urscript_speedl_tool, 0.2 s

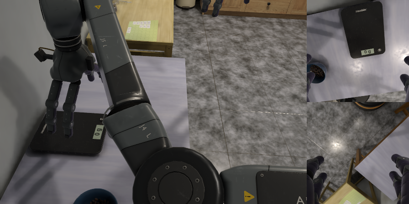R 259 343 893, 0 100 0, -75 0 -66, 151, tips 22 -87 176, 22 87 176, -22 87 176, -22 -87 176. L -178 488 529, 2 100 -1, 27 0 96, 151, tips 22 108 163, 22 -108 163, -22 -108 163, -22 108 163. Camera 662, 2 67 75, 100 -3 0

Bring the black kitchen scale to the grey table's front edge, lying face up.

speedl(in_tool([0.000, 0.000, 0.000, 0.00, 0.00, 0.00]), a=5) # right
rq_move(0) # right
set_thumb([0.000, 0.000, 0.000]) # right
set_index([0.000, 0.000, 0.000]) # right
set_middle([0.000, 0.000, 0.000]) # right
set_ring([0.000, 0.000, 0.000]) # right
speedl(in_tool([0.109, 0.085, 0.192, 0.01, 0.00, -0.46]), a=5) # left
rq_move(0) # left
set_thumb([0.000, 0.000, 0.000]) # left
set_index([0.000, 0.000, 0.000]) # left
set_middle([0.000, 0.000, 0.000]) # left
set_ring([0.000, 0.000, 0.000]) # left
